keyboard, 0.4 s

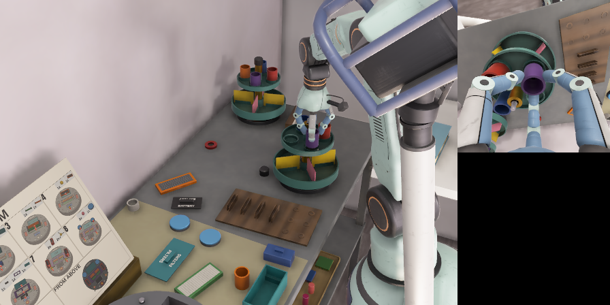R 209 826 1248, 2 100 0, -94 2 -33, 32, tips 0 -25 146, 21 11 146, -20 12 147. Base. Camera 1025, -2 58 81, 100 3 0

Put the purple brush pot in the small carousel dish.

> f14 x15
